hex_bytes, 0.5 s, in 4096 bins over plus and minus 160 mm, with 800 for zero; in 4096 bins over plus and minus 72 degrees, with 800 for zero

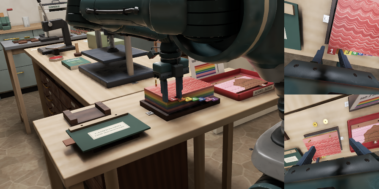R 136 215 1092, -1 100 2, 87 0 49, 110. L 73 341 879, 0 100 0, 87 0 50, 45. Base. Camera 423, -3 35 94, 100 8 0

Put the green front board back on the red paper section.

80080080080080080000585C34D7798067FF5478AD800800800
